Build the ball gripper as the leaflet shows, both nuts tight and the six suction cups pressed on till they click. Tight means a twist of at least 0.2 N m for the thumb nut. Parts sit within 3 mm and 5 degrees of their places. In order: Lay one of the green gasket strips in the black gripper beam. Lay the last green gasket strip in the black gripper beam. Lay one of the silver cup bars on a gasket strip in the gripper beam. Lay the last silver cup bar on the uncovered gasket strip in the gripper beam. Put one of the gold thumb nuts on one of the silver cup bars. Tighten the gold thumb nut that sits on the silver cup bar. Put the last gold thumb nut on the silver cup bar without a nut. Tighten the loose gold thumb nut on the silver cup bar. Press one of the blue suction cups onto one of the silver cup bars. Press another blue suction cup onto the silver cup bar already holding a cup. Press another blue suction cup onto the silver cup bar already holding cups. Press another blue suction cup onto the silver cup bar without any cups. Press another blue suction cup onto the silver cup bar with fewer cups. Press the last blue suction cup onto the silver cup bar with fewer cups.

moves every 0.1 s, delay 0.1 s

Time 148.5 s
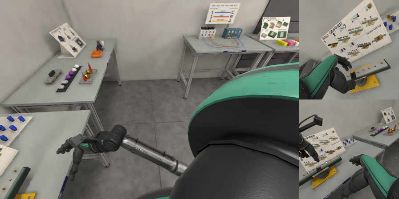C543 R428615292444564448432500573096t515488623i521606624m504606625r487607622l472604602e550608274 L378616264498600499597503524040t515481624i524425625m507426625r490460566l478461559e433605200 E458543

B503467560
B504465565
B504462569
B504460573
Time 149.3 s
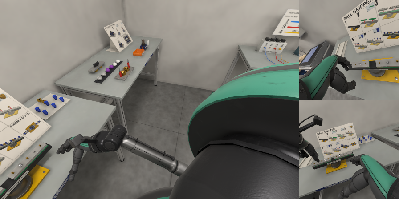C543 R428615292444564448432500573096t515488623i521606624m504606625r487607622l472604602e550608274 L378616264497600499597503524040t515481624i524425625m507426625r490460566l478461559e433605200 E458543

B506452588
B506451589
B506450591
B507450592
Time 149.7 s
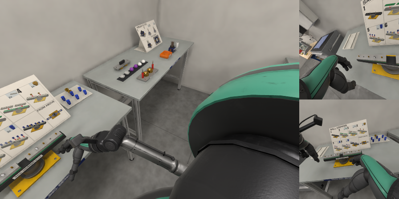C543 R428615292444564448432500573096t515488623i521606624m504606625r487607622l472604602e550608274 L378616264498600499597503524040t515481624i524425625m507426625r490460566l478461559e433605199 E458543

B507450593
B507449594
B506449594
B507449594
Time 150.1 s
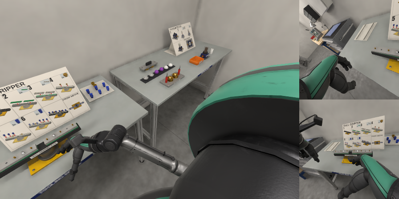C543 R428615292444564448432500573096t515488623i521606624m504606625r487607622l472604602e550608274 L378616264497600499597503524040t515481624i524425625m507426625r490460566l478461559e433605199 E458543

B507449593
B507449593
B506450591
B506451590
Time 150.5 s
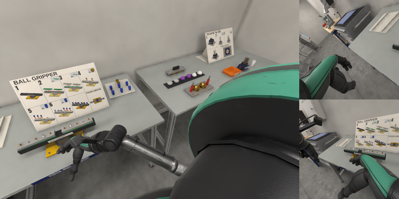C543 R428615292444564448432500573096t515488623i521606624m504606625r487607622l472604602e549608274 L378616264497600499597503524040t515481624i524425625m507426625r490460566l478461559e433605199 E458543

B506452588
B506454586
B506455583
B505456580
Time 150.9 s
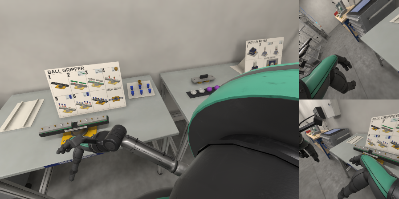C543 R428615292444564448432500573096t515488623i521606624m504606625r487607622l472604602e550608277 L378616264497600499597503524040t515481624i524425625m507426625r490460566l478461559e435605199 E458543

B505458577
B504460573
B504462570
B504464566
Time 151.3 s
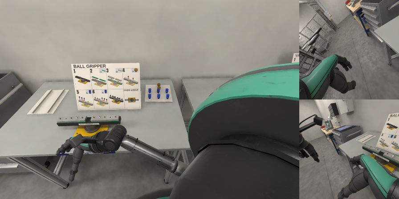C543 R428615292444564448432500573096t515488623i521606624m504606625r487607622l472604602e549608274 L378616264497600499597503524040t515481624i524425625m507426625r490460566l478461559e433605199 E458543

B504467561
B503469556
B503471552
B502474548
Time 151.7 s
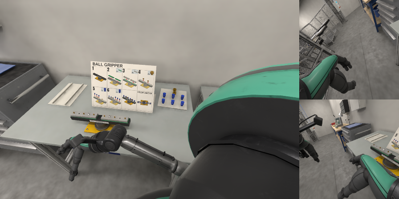C543 R428615292444564448432500573096t515488623i521606624m504606625r487607622l472604602e550608274 L378616264497600499597503524040t515481624i524425625m507426625r490460566l478461559e433605199 E458543

B502477542
B501480537
B502482531
B501486526
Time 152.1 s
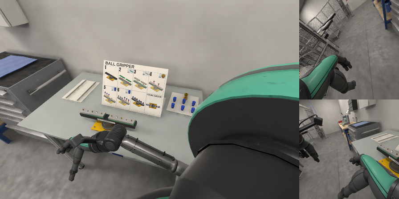C543 R428615292444564448432500573096t515488623i521606624m504606625r487607622l472604602e549608274 L378616264497600499597503524040t515481624i524425625m507426625r490460566l478461559e433605199 E458543

B501489520
B500492515
B500495509
hold
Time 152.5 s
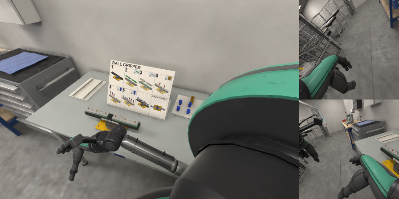C543 R428615292444564448432500573096t515488623i521606624m504606625r487607622l472604602e550608273 L378616264497600499597503524040t515481624i524425625m507426625r490460566l478461559e433605199 E458543

hold
hold
hold
hold
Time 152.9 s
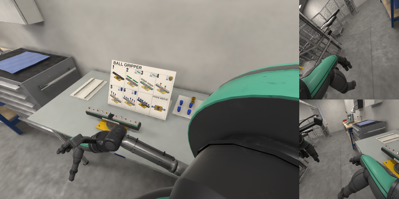C543 R428615292444564448432500573096t515488623i521606624m504606625r487607622l472604602e550608274 L378616264497600499597503524040t515481624i524425625m507426625r490460566l478461559e433605199 E458543

hold
R500503500e500503500 L500503500e506505504
R500510500e500510501 L500510500e515514509
R500520500e501518501 L501520500e521524512
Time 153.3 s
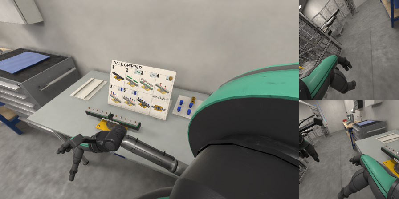C543 R428615292444564448432500573096t515488623i521606624m504606625r487607622l472604602e550608274 L378616264497600499597503524040t515481624i524425625m507426625r490460566l478461559e434605200 E458543

R500526500e501523501 L501527500e523529513
R500527500e501525501 L500528500e522529513
R500525500e501524501 L500526500e520527513
R500522500e500523501 L500522500e519525514
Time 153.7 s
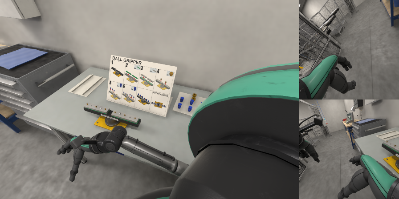C543 R428617291444564448432500573096t515488623i521606624m504606625r487607622l472604602e551608273 L379618263498600499597502524040t515481624i524425625m507426625r490460566l478461559e443607204 E458543

R500516500e499523501 L500516500e517523516
R500508500e498517502 L500508500e516516517
Le511507512
hold
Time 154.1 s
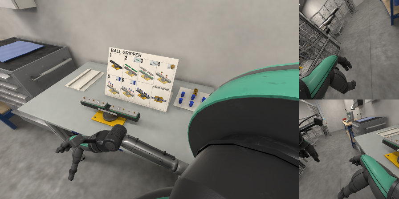C544 R429616290444564448432500573096t515488623i521606624m504606625r487607622l472604602e552609273 L380616262498600499597502524040t515481624i524425625m507426625r490460566l478461559e451608209 E458543

hold
hold
hold
hold
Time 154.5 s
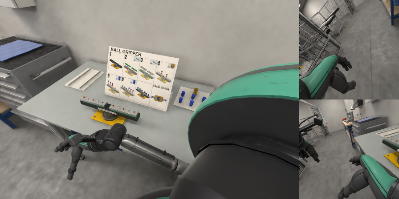C544 R429614290444564448432500573096t515488623i521606624m504606625r487607622l472604602e552608273 L380615262497600499597503524040t515481624i524425625m507426625r490460566l478461559e453607210 E458543

Ri501500500r500495501
Rm501500500r500472499l501485506
Ri502500500m502500500r501440477l505454502
Rr502442452l507437477
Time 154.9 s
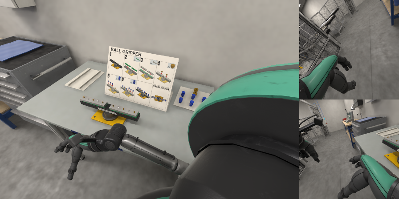C544 R429614290444564448432500573096t515488623i522606624m505606625r487587622l473595607e552608273 L380615262497600499597503524040t515481624i524425625m507426625r490460566l478461559e453607210 E458543

Rr505468448l506454454
Rr502493472l504482458
Rr500499493
Rr500500498l501500496
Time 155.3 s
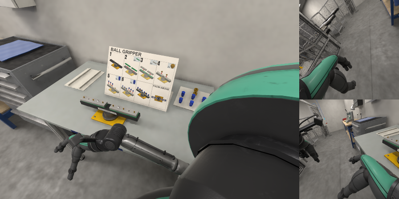C544 R429615290444564448432500573096t515488623i523606624m506606625r490540570l478538563e552608273 L380615262497600499597503524040t515481624i524425625m507426625r490460566l478461559e453607210 E458543

R500495500t500504501i500493501m500496500r500500496l501501498 L501499501500501500500
R500484500t500510501i500487501m500490500 L501498504502503499500e496500498
R504475506502501499500t500511501i501486501m500488500l500501498 L501497507503505498500e493500496
R513473518505502494500t500513500i501489500m500488500 L500497509505506498500e491500496
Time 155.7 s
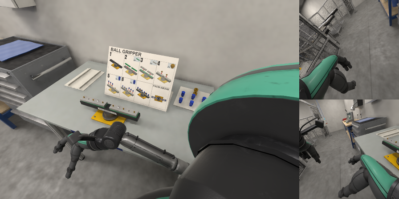C544 R430611290444564448432500574087t515495624i523595626m506599625r490540567l479539560e551608273 L380614263498600501598502521040t515481624i524425625m507426625r490460566l478461559e452607209 E458543

R524477531509503489500t500512500i500489500m500488500 L500496511505507498500e490500495
R532484543512503486500t500512500i500489500m500488500 L501496513506508498500e487500493
R536490550513504484500t500513500i500489500m500488500 L501495515506509497500e484499492
R537492554512504484500t500512500i500490500m500488500 L501495515507509497500e483499491
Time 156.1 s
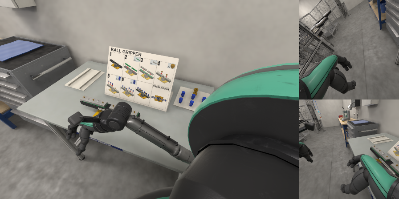C544 R440603304452578460435500576058t515510624i524581626m506584625r490540566l479539560e551607281 L381613268501600508599498511040t515481624i524425625m507426625r490460566l478461559e448607207 E458543

R536489554511504484500t500510500i500495500m500495500 L501494515508510496500e483498491
R537486553510504485500t500502500i500496500m500495500 L501494515508510496500e483498491
R540483550508505486500t500502500m501497500 L501494516508510496500e482497492
R543481547507505487500t500503499i500496499m500497499r500500499 L501495516508510497500e482497491
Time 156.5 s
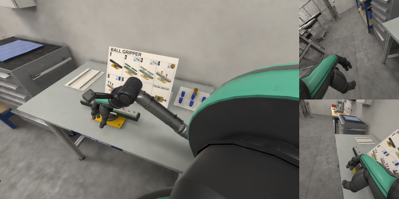C544 R455599325468591475440501580040t515519624i524573626m506575625r490540566l479539560e554602295 L381611275508598517600492497040t515481624i524425625m507426625r490460566l478461559e441606204 E458543

R545479544506504488500t499500500i500499500m500499500 L501495516508511497500e483496491
R548478541506504489500t500503500i500499500m500498500 L501495516508511497500e483495492
R550478537505504490500t501509498i499496499m500495499r500501498l500500498 L501494516508510496500e484495494
R552478533505504490500t500501500i500501500m500499500r500500501l500500501 L501494516508510496500
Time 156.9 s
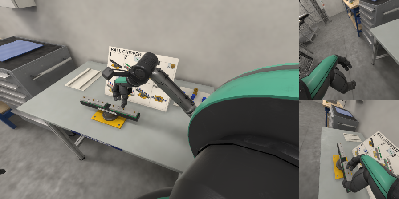C544 R474591343481597485446503584035t515522624i524571625m506572625r490540566l479539559e560595304 L382609282516595525598489481040t515481624i524425625m507426625r490460566l478461559e434604201 E458543

R555479530504504491500m500501500r500500501l500500501 L501494517508510497500
R558481527503504492500t499495501m500503501l500500501 L501495517508511497500e490496498
R560485523502504492500e530486496 L501495517508510497500e486494495
R562488520502504493500e534485491 L500495516508510497500
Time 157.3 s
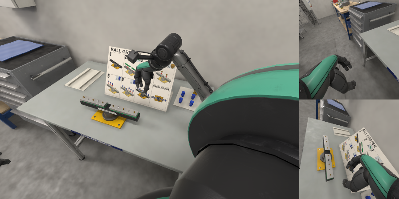C544 R496583354492599491451504587035t515522624i524572625m506572625r490540566l479539560e569589307 L383607289525592532593487466040t515481624i524425625m507426625r490460566l478461559e430603200 E458543

R563493517502505493500 L500495516508510497500
R565499514502505494500 L501495516508511496500
R564504515502504495500 L501494517508511496500
R562508522502504496500 L501495517508510497500
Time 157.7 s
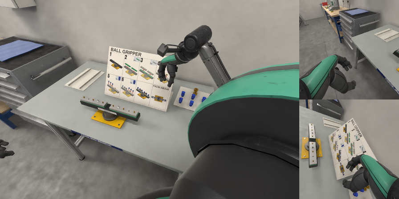C544 R522581361499600494457505590036t515522624i524572625m506572625r490540566l479539560e580586301 L384605296534586537586487451040t515481624i524425625m507426625r490460566l478461559e427601201 E458543

R558510530501503496500 L501496517507510497500
R553513537501503497500 L501495517507510497500
R549515543501503498500 L501495517508510496500
R547516546502503499500 L501495517508510497500
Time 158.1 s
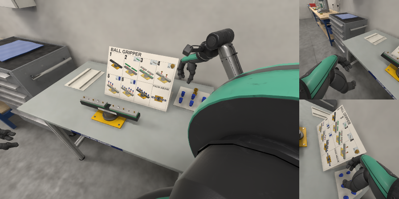C544 R544585374503600496461505592036t515522624i524572625m506572625r490540566l479539560e584587295 L384603303543581540578488438040t515481624i524425625m507426625r490460566l478461559e425600205 E458543

R546516547502502500500 L501496516507510497500
R544517547 L501495516507509497500
R543519548502501501500 L501496515507508497500e490493506
R542520548503501501500 L500496514506508497500e488492503
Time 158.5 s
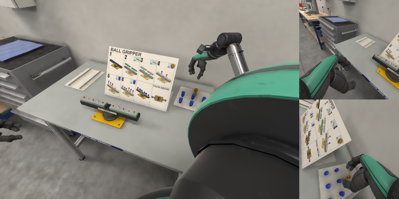C544 R562591393502600496463504593036t515522624i524572625m506572625r490540566l479539560e585583300 L385601309553575541568492427040t515481624i524425625m507426625r490460566l478461559e423598209 E458543

R540524546503501501500 L500497512506508498500e488492503
R534531540503501501500 L500496511506507498500
R527539531 L500496510505506498500
R516545519 L501497510504505498500
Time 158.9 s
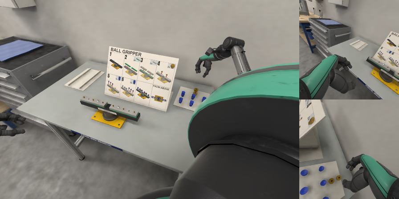C544 R578601410500600499464501593036t515522624i524572625m506572625r490540566l479539560e584576308 L386599314559570541560496420040t515481624i524425625m507426625r490460566l478461559e419595211 E458543

R507545509 L501497510504505498500
R501542503 L501498508504505498500
R499534500 L500498507503505498500
R499527500 L500499506503504499500
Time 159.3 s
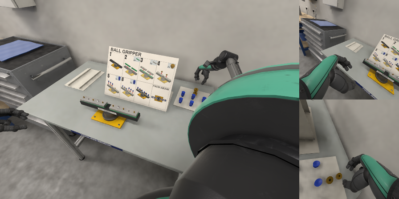C544 R581618414500600499464501593036t515522624i524572625m506572625r490540566l479539560e581577311 L386598318564566540554498416040t515481624i524425625m507426625r490460566l478461559e418593215 E458543

R500519500 L500498505e495495501
R500511499 L500499502501501500500e495497498
hold
hold
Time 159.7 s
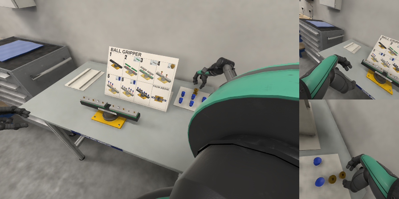C544 R581624414500600500465500594036t515522624i524572625m506572625r490540566l479539560e579579310 L386598320566565539551500414040t515481624i524425625m507426625r490460566l478461559e416591216 E458543

hold
hold
R498510502
R497520503
R497525502
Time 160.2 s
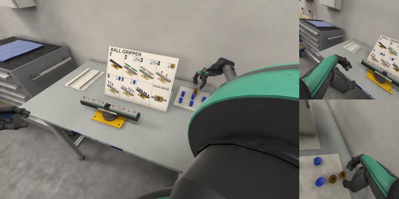C544 R581625415500600500465500594036t515522624i524572625m506572625r490540566l479539560e579580310 L386598320566565539551500414040t515481624i524425625m507426625r490460566l478461559e416591216 E458543

R498520501
R499512500
R500504500
hold
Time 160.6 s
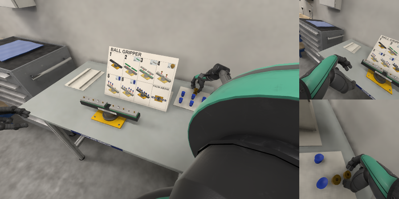C544 R580633415500600500465500594036t515522624i524572625m506572625r490540566l479539560e576581311 L386598320566565539551500414040t515481624i524425625m507426625r490460566l478461559e416591216 E458543

hold
Rt500503500i500497500m500497500
Rt500505500i500495500m500495500
Rt500505500i500495500m500495500
Rt500504500i500495500m500495500
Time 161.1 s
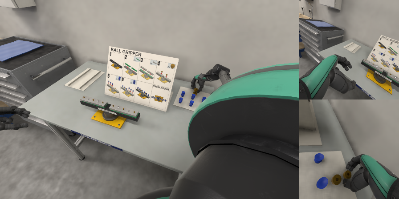C544 R580634415500600500465500594031t515524624i524569625m506570625r490540566l479539560e576581311 L386598320566564539551500414040t515481624i524425625m507426625r490460566l478461559e416591216 E458543

Rt500504500i500495500m500495500
Rt500504500i500495500m500495500
Rt500499500i500495500m500495500
Rt500503499i500498499m500498499
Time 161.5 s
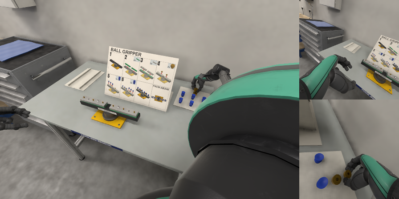C544 R580634415500600500465500594021t515527625i524564626m506564626r490540566l479539560e576581311 L386598320566564539551500414040t515481624i524425625m507426625r490460566l478461559e416591216 E458543

Rt501508498i499497499m500498498r500500498l500500498
Rt502514497i499497499m500497498r500500497l501500497
Ri499496499
Ri499494498m500494498r500500497l501501497
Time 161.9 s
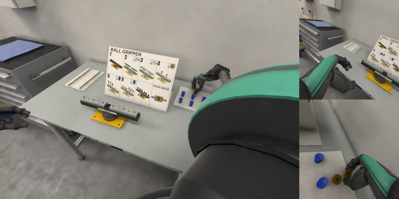C544 R580634415500600500465500594020t515529624i524564626m506564625r490540564l479539558e576581311 L386598320566564539551500414040t515481624i524425625m507426625r490460566l478461559e416591216 E458543

Rt501511497i499493498r500500497
Rr500500497l500500498
Rr500500497l500500498
hold
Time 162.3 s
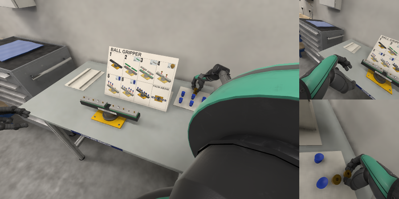C544 R580634415500600500465500594019t515529624i524563625m506563625r491540561l479540555e576581311 L386598320566564539551500414040t515481624i524425625m507426625r490460566l478461559e416591216 E458543

R500493500r500501497l500501498
R500482500
R499468498500498501500
R497457493500496501500t500511497r499501499l500501498
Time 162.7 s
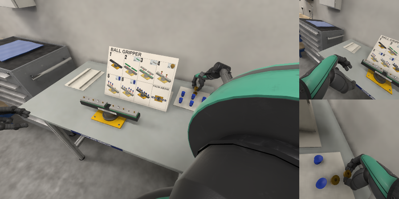C544 R580629415500600500465500594019t515529624i524563625m506563625r491541558l479541552e577580311 L386598320566565539551500414040t515481624i524425625m507426625r490460566l478461559e416591216 E458543

R493453484500495500500
R487454475500494500500
R481461466500492500500t501511497r500501499
R476468460500492501500
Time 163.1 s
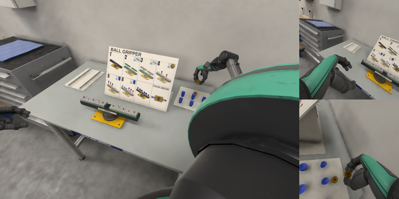C544 R577614410500600501459500591019t515529624i524563625m506563625r490541557l478542551e582580306 L386598320566564539551500414040t515481624i524425625m507426625r490460566l478461559e416591216 E458543

R472476457499492501500
R468484456499492501500
R465490456499492500500
R462495456499493500500
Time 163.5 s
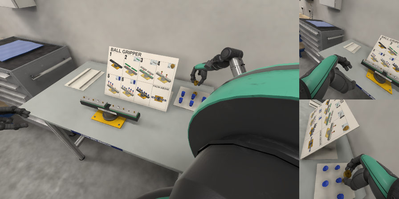C544 R564603391500600501448499585019t515529624i524563625m506563625r490542556l478542551e585586295 L386598320566564539551500414040t515481624i524425625m507426625r490460566l478461559e416591216 E458543

R460497458498493501500
R458499461499492501500
R455500464499492501500
R452500466499492500500
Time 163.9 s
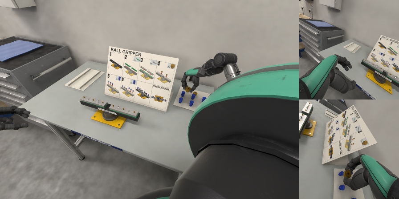C544 R551602376500600501441499581019t515529624i524563625m506563625r490542556l478542551e584592285 L386598320566564539551500414040t515481624i524425625m507426625r490460566l478461559e416591216 E458543

R450500469499492500500
R449499473499492501500e497502498
R448499477499492501500e496502504
R446499480500492501500e494501511
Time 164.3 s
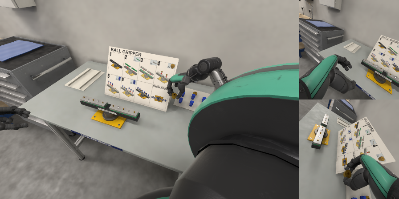C544 R529602362500600500432500573019t515529624i524563625m506563625r490542556l478542551e582594281 L386598320566565539551500414040t515481624i524425625m507426625r490460566l478461559e416591216 E458543

R445500483500493500500
R444499486500493500500
R443498490500492501500
R443498493500492501500
